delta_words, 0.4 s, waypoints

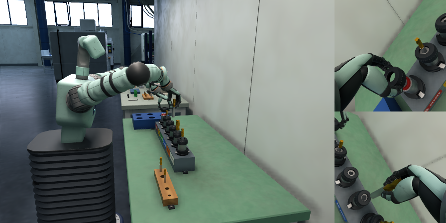R 38 312 1260, -1 100 -1, 86 1 51, 7, tips 13 30 104, 21 52 105, 5 48 105. L -18 399 1546, 0 100 -1, -100 0 1, 44, tips 13 -15 105, 20 -72 106, 5 -71 105. Camera 576, 0 26 97, 100 -1 0

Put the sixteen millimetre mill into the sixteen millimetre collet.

R down 42 away 6 tipaway 0 close 7t501513495i498493498m500495498 L down 6 near 2 tipaway 0 close 14t501487498i499507500m500506499
